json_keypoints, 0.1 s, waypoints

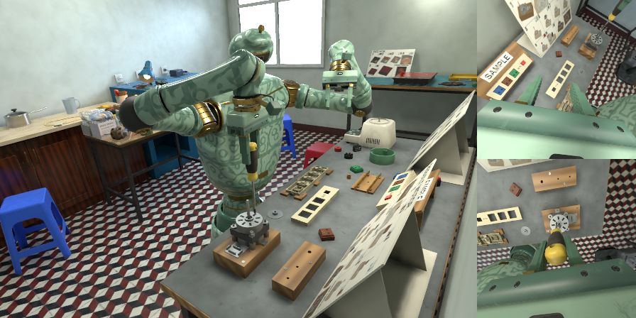R 446 -332 290, 1 -1 -100, 22 -97 1, 32. L 436 92 326, 33 -58 -75, -87 -49 0, 56. Base. Camera 954 -807 581, -70 60 -39, 67 73 -8
{"right": {"points": [445.1, -330.9, 410.2, 440.1, -306.7, 289.8, 451.9, -357.7, 290.5]}, "left": {"points": [396.5, 161.2, 416.1, 403.1, 73.3, 326.3, 469.0, 110.8, 326.4]}, "base": [0.0, 0.0, 0.000]}

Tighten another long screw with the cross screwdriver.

{"right": {"points": [458.2, -342.2, 410.6, 445.9, -327.0, 290.4, 471.4, -360.8, 291.0]}, "left": {"points": [396.8, 160.2, 415.7, 403.9, 72.8, 325.4, 469.3, 111.1, 325.4]}, "base": [0.1, 0.7, 0.000]}
